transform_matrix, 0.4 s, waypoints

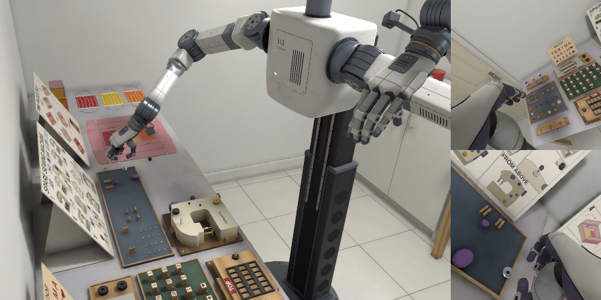R 509 -450 44, -2 -14 -99, 99 -13 0, 17, tips 17 25 106, 17 69 107, 6 44 74, -10 40 66, -22 39 60. L 320 473 535, 0 0 -100, -100 0 0, 96, tips 15 12 123, 21 -106 124, 4 -106 125, -13 -107 122, -28 -104 102. Base. Camera 939 921 859, -48 -74 -48, -85 53 4
right matrix: 0.124 0.992 -0.019 0.509 0.982 -0.126 -0.141 -0.450 -0.142 -0.002 -0.990 0.044; gripper: 0.017; thumb: 0.017 0.025 0.106; index: 0.017 0.069 0.107; middle: 0.006 0.044 0.074; ring: -0.010 0.040 0.066; little: -0.022 0.039 0.060
left matrix: 0.001 -1.000 0.000 0.320 -1.000 -0.001 0.000 0.473 0.000 0.000 -1.000 0.535; gripper: 0.096; thumb: 0.015 0.012 0.123; index: 0.021 -0.106 0.124; middle: 0.004 -0.106 0.125; ring: -0.013 -0.107 0.122; little: -0.028 -0.104 0.102
base: 0.000 0.000 0.000

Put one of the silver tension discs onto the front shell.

right matrix: 0.119 0.992 -0.030 0.509 0.976 -0.123 -0.179 -0.440 -0.181 -0.008 -0.983 0.022; gripper: 0.016; thumb: 0.017 0.024 0.106; little: -0.021 0.039 0.060
